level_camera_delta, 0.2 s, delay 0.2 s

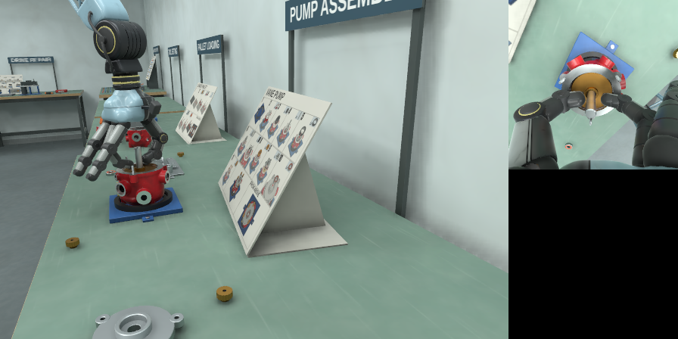R -278 234 852, 3 100 0, -66 1 -75, 25, tips 0 -25 158, 30 125 157, 0 23 161, -30 124 157. Base. Camera 338, -1 28 96, 100 2 0

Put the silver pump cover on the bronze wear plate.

R504439485500500500530t500484508i500500501m500517507r500500500 B500500500
